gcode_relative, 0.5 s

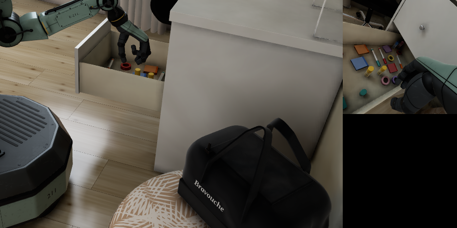R 433 -318 486, -11 0 -99, 73 -68 -9, 34, tips 20 29 149, 30 82 150, 8 82 150, -13 48 80. Camera -808 -1072 1271, 75 34 -58, 48 -87 11

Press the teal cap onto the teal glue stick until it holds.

G91 G1 X35.8 Y42.3 Z-67.1 A-0.4 B0.4 C-7.2 S32.8
M100 (thumb) 0.1 -0.4 0.8
M100 (index) 0.3 1.5 1.3
M100 (middle) 0.0 0.2 1.3
M100 (ring) -0.1 0.9 -0.3
